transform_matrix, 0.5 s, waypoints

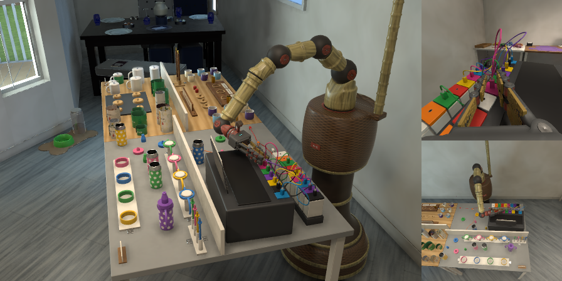R 701 89 200, 1 98 -18, 100 -1 0, 24. Base. Camera 1840 1162 1102, -55 -69 -47, -78 63 -1
matrix: -0.001 1.000 0.006 0.701 0.182 -0.006 0.983 0.089 0.983 0.002 -0.182 0.200; gripper: 0.024
base: 0.000 0.000 0.000

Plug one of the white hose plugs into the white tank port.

matrix: 0.036 0.995 0.088 0.685 0.436 -0.095 0.895 0.052 0.899 0.006 -0.438 0.377; gripper: 0.044
